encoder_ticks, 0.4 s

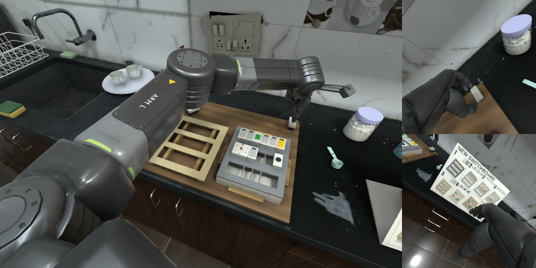R joints -32 69 69 120 91 -90 -1, 308 -465 224, 0 0 -100, 97 24 0, 96, tips 15 -12 123, 21 106 124, 4 106 125, -13 107 122, -28 104 102. L joints 93 16 -102 56 67 -58 59, 687 116 88, -1 -1 -100, -99 -14 1, 38, tips 15 -20 125, 23 -74 126, 7 -73 125, -10 -40 66, -21 -39 59. Torso joints 306. Base. Head 38 44. Camera 71 48 539, 54 44 -72, 61 -79 -2
1682,2833,2831,3410,3082,1026,2035,96,15,-12,123,21,106,124,4,106,125,-13,107,122,-28,104,102,3107,2231,888,2689,2808,1383,2720,38,15,-20,125,23,-74,126,7,-73,125,-10,-40,66,-21,-39,59,306,0,0,2048,2480,2553

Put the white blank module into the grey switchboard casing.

1682,2833,2830,3412,3081,1027,2036,96,15,-12,123,21,106,124,4,106,125,-13,107,122,-28,104,102,3071,2148,878,2538,2795,1376,2767,38,15,-20,125,23,-74,126,7,-73,125,-10,-40,65,-21,-40,59,307,0,0,2048,2479,2553
